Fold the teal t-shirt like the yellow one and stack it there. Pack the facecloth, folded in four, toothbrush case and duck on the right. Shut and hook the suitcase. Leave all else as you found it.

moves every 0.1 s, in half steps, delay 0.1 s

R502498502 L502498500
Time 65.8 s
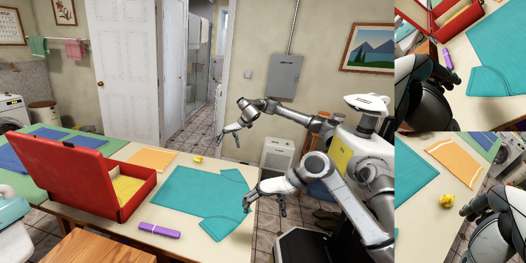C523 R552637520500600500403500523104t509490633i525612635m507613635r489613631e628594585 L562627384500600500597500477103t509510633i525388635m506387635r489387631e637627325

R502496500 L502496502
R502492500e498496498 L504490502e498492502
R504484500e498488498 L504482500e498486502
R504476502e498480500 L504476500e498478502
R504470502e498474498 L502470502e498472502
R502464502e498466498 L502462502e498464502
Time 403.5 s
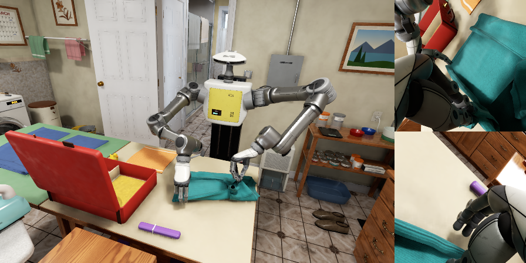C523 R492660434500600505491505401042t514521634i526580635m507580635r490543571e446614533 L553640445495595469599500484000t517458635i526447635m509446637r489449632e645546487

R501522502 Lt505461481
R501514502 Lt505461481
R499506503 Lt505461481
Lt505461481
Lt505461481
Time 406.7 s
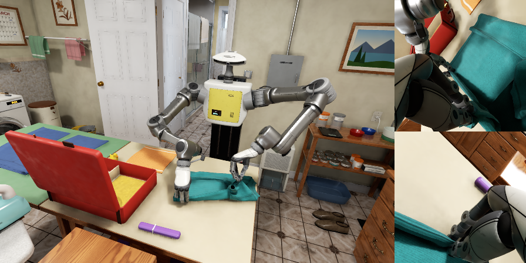C523 R492664434501600503491503400000t517542635i526554636m506554636r490543569e446616534 L553640445495595469599500484000t517458635i527447635m509446637r489449632e645546487

Rt503525490r500500497 Lt505461481
Rt503525491r500500497 Lt505461481
Rt503525491r500500497 Lt505461481
Rt503525491r500501497 Lt505461481
Rt503525490r500501497 Lt505461481
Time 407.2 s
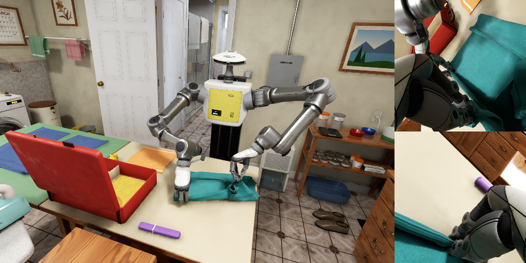C523 R492664434501600503491503400000t517543636i525555636m505553635r490544563e446616534 L553640445495595469599500484000t517458635i527447635m509446637r489449632e645546487

R498492507498500501500t503525490 L501498508t505461481
R499484511496500501500t503525490r499501498 L501498515t505461481
R499476515494500500500t503525490 L500498519t505461481
R500472519492500501500t503525490r500502499 L501498523498500501500t505461481
R500474523492500501500t503525490r500502499 L503502527496500501500t505461481
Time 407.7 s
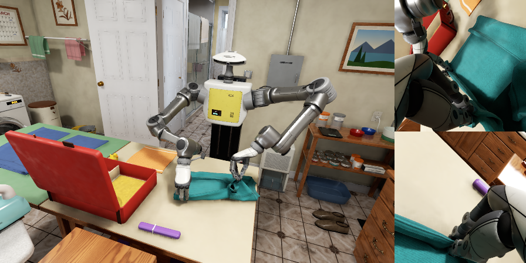C523 R492661436500600500491500400000t517543636i525555636m505553635r489545561e443616536 L553640447495595469599500484000t517458635i527447635m509446637r489449632e646545488

R503474527490500501500t503525490 L503506528496500499500t505461481
R504476530487500500500t503525490 L502510529494500500500t505461481
R502478535485500501500t503525490 L502514529494500500500t505461481
R503480539484500501500t503525490 L502516531494500502500t505461481
R502482542484500501500t503525490 L503516533494500502500t505461481
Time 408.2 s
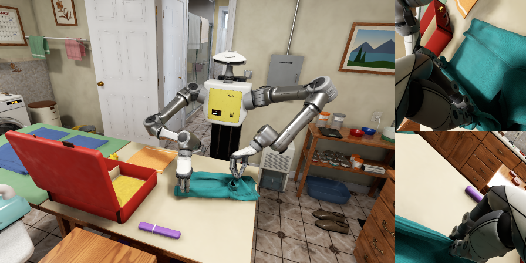C523 R493655443499599489491489401000t517543636i525555636m505553635r489547560e438619542 L554643454494593465599500484000t517458635i527447635m509446637r489449632e647544488

R504488541484500501500t503525490 L504516530494500500500t505461481
R504494541484500501500t503525490e481518532 L503518528494500500500t505461481
R505500539484500501500t503525490 L501520527494500500500t505461481
R504504537484500501500t503525490 L503520527494500500500t505461481
R503510535486500503500t503525490 L502520525494500500500t505461481
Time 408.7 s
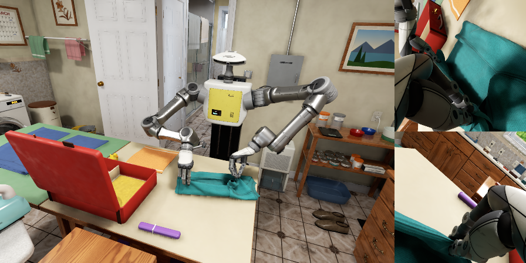C523 R494653453498596473491472404000t517543636i525555636m505553635r489547560e433625551 L554648461493591459599500484000t517458635i527447635m509446637r489449632e647545488

R503512533486498503500t503525490 L501520523494500502500t505461481
R503512528487500500500t503525490 L501520521494500502500t505461481
R503516527487500500500t503525490 L502518518494500502500t505461480
R501516523490500501500t503525490 L501516516t505461480
R503514520492500501500t503525490 L503516514496500499500t505461481
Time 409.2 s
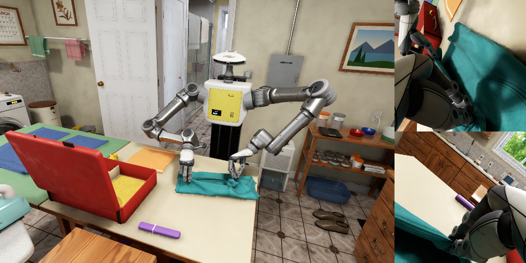C523 R495656459497593463492463408000t517543636i525555636m505553635r489547560e432633560 L555653465492589455599501484000t517458635i527447635m509446637r489449632e646548486

R503508514494500500500t503525490 L501510510t505461481
Rt503525490 Lt505461481
Rt503525490 L499498503t505461480
Rt503525490 Lt505461480
Rt503525490 Lt505461481
Rt503525490 Lt505461481
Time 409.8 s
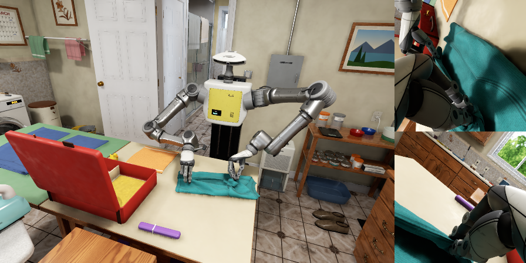C523 R495658461496591460492459409000t517543636i525555636m505553635r489547560e432635562 L555655466493588454599500484000t517458635i527447635m509446637r489449632e645549486

Rt503525490 Lt505461481
Rt503525490 L500498500t505461480
Rt503525490 Lt505461480
Rt503525490 Lt505461481
Rt503525490 Lt505461481
Rt503525490 Lt505461481
R499500503t503525490 L499500504t505461480
R500504506498500501500t503525490 L499504509t505461480
R501506508t503525490 L501510515t505461481
R502508512496500499500t503525490 L502514518t505461481
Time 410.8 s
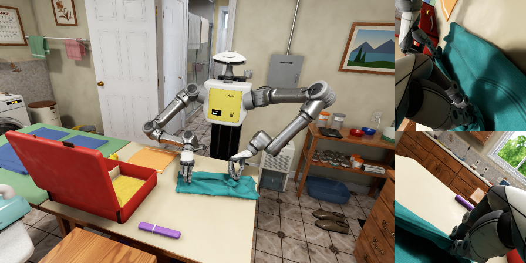C523 R495659461496591459492459409000t517543636i525555636m505553635r489547560e432636562 L555656467493588454599500484000t517458635i527447635m509446637r489449632e645550485

R500510513496500499500t503525490 L503514520t505461481
R500510513496500501500t503525490 L503514520t505461480
R501506510t503525490 L501510516t505461480
R500504506498500501500t503525490 Lt505461480
Rt503525490 L499500504t505461481
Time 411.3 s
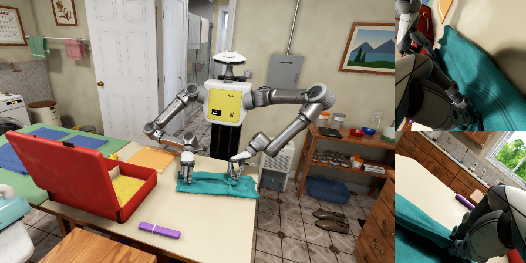C523 R495661463496590457492457410000t517543636i525555636m505553635r489547560e432638565 L556659471493588454599500484000t517458635i527447635m509446637r489449632e644552484

R499498503t503525490 Lt505461481
Rt503525490 Lt505461481
R501498502t503525490 Lt505461480
Rt503524491i497487495m501491495 Lt505462481i493520490r500499500
Rt501513495i500497499m501501498r500498503 Lt502477489i497506497m498502496r499492501
Rt498493498i501513500m502516500r500497507 Lt498504498i500488501m499485500r499480501
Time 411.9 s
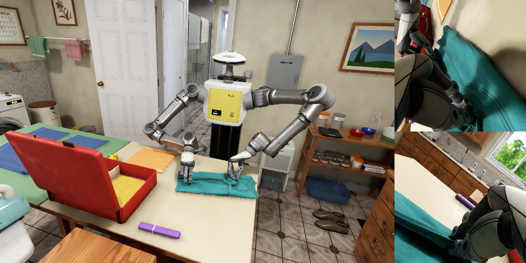C523 R495661463496590456492456410000t517543636i526555636m507553635r489547560e432638565 L555659471493588454599500484000t517457635i526446636m509445636r489447632e644552484

Rt497480499i500522500m500525501r500497510 Lt496521500i500475501m499479500r500473500
Rt496477499i500523499m500523500r500498508 Lt496525500i499478500m499476500
Rt497484500i499516499 Li498482499m498485499
Ri499506500r500500502 Lt499507499i499494499m499493499r500496499
Rt500499500m500501500 Lt500501500
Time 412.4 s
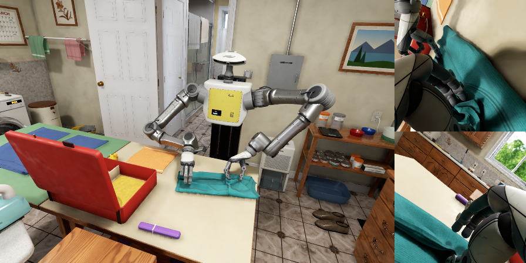C523 R495661463496590456492456410041t514522634i526579635m507579635r489543571e432638565 L555659471493588454599500484043t514479634i525420636m507420635r489420632e644552484

Lt500499500
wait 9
R499496504
R501492508 L499490504
R501486515502500499500e490488497 L500482506502500499500m500501500
R501480516504500499500 L501476508
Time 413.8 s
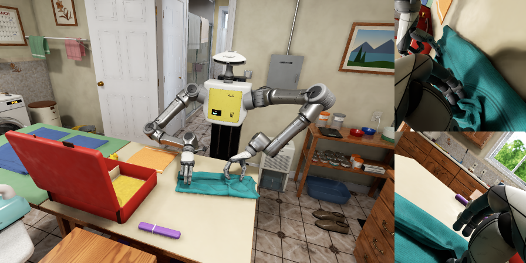C523 R495660464496590457492456410042t514522634i525579636m507580635r489543571e432638565 L555658471493588454599500484043t514479634i525420636m507419635r489419631e644551485

R501476515506500500500 L501472510502500499500
R501472510506500500500 L501470510502500499500
R501470508506500500500 L501470508504500501500
R500474506506500498500 L500474506
R502478506 L500480506502500499500
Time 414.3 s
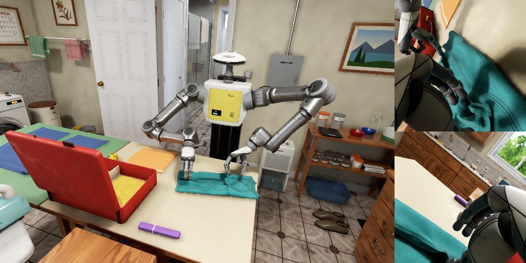C523 R495654467496592461492461408042t514522634i525579636m507580635r489543571e430633563 L556652473493590456599501484043t514479634i525420636m507420635r489419631e646545488

R501486504503500501500 L500488506
hold
hold
hold
hold
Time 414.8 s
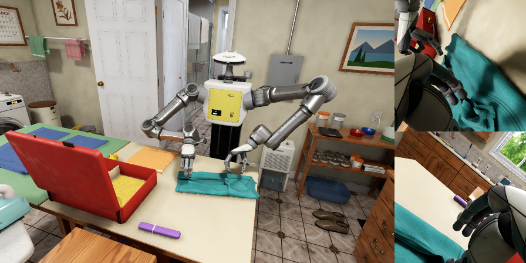C523 R496652467496593463492462408042t514522634i525579636m507580635r489543571e430632562 L556650473493590457599500484043t514479634i525420636m507420635r489419631e646544488

R498496501502492499500t500498500i500502499m500502500 L495494504t500502500i500498500m500498500r500498500
R496492499503486501500t499495500i500505499m500505500 L491490505501500502500t499505500i500495500m500494500r500495500
R492488501503480503500t499492500i500509500m500509501 L489486506t499509500i500491500m500491500r500491500
R492488501503478503500t498490500i500511500m500510500 L490484508503500501500t498510500i500490500m500489500r500489500
R489486499503476503500t498491500i500509500m500509500e467456507 L488482508t499509500i500492500m500492500
R489488499503474503500e467452507 L484484510501500502500m500495500r500495500
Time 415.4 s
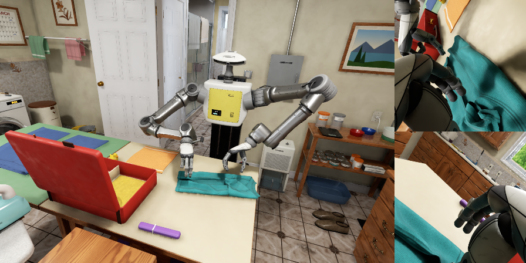C523 R495651467500594465506465407061t512513634i525590635m507590635r489543571e424625563 L554647474492590458599501484062t512488634i525410636m507409635r489409631e645541488

R489488499505472502500 L482484508501498502500
R490490497506470504500i500501500 L482482508503498503500
R489490498506466504500 L482484508e484490497
R489490498506464504500 L482486508503500503500e484492497
R486490496506464504500 L480488509e481496494
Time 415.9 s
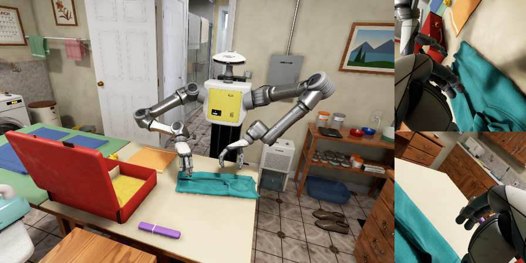C523 R492648466505595470535470411069t512508634i525593635m507593635r489543571e416611564 L548643476491591460599504485069t512492634i525407636m507406635r489406631e641538488

R486492496506464504500 L478490510501500504500e483500493
R488492496506464504500 L476492510e482502491
R488496496508462504500 L476496510503500501500e478502491
R487496494506462504500 L476496510
R485498494504462505500 L475496507501500502500
